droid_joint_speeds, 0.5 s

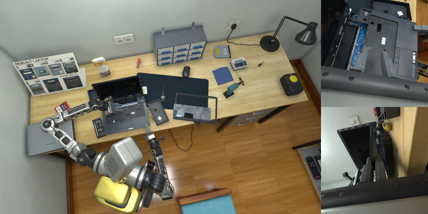R joints -11 18 -27 127 -145 20 67, 402 -13 48, 74 67 0, 1 -1 -100, 6. L joints 117 74 -119 120 -70 41 -21, 443 197 117, 38 -60 -70, -84 -54 0, 30. Torso joints 253. Base. Camera 42 -241 1511, 34 11 -93, 33 -94 1

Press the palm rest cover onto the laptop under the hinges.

[0.03, -0.02, -0.04, -0.08, 0.01, -0.05, -0.04, 1.00, 0.00, 0.00, 0.00, 0.00, 0.00, 0.00, 0.00, 0.73, 0.000, 0.000, 0.000, 0.000]
